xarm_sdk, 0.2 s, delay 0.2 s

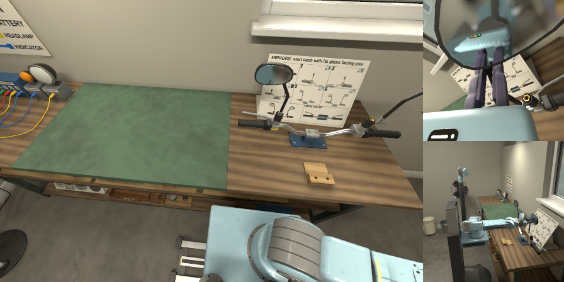R 504 -409 322, 100 1 0, 1 -85 -53, 10. Base. Camera 12 193 646, 58 7 -81, 12 -99 0
arm.set_servo_cartesian([503.6, -409.4, 321.6, -90.5, -58.2, -88.9])
arm.set_gripper_position(119)
base.move(0.0, 0.0, 0.0)

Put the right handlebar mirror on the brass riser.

arm.set_servo_cartesian([511.3, -409.4, 319.5, -90.4, -58.7, -89.0])
arm.set_gripper_position(0)
base.move(0.0, -0.2, 0.0)
